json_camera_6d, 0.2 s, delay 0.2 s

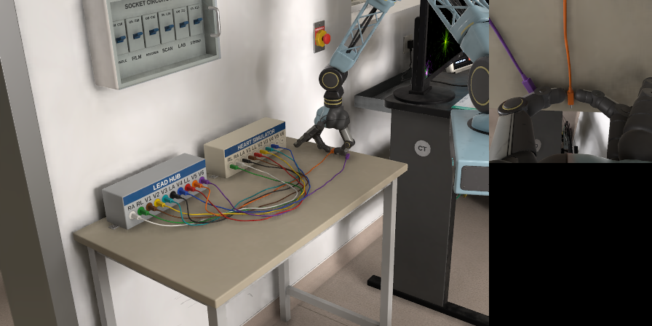R 304 -38 2119, 5 89 46, -80 -24 55, 15, tips 0 -20 158, 30 125 157, 0 18 160, -30 123 159. Base. Camera 799, -6 -92 -38
{"arm": {"position": [0.304, -0.038, 2.119], "rotation": [-0.595, 0.396, -0.699, -0.802, -0.238, 0.548], "gripper": 0.015, "thumb": [0.000, -0.020, 0.158], "index": [0.030, 0.125, 0.157], "middle": [0.000, 0.018, 0.160], "ring": [-0.030, 0.123, 0.159]}, "base": [0.000, 0.000, 0.000]}

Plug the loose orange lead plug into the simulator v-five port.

{"arm": {"position": [0.305, -0.038, 2.119], "rotation": [-0.595, 0.396, -0.699, -0.802, -0.239, 0.547], "gripper": 0.007, "thumb": [0.000, -0.019, 0.158], "index": [0.030, 0.124, 0.157], "middle": [0.000, 0.013, 0.160], "ring": [-0.030, 0.125, 0.157]}, "base": [0.000, 0.000, 0.000]}
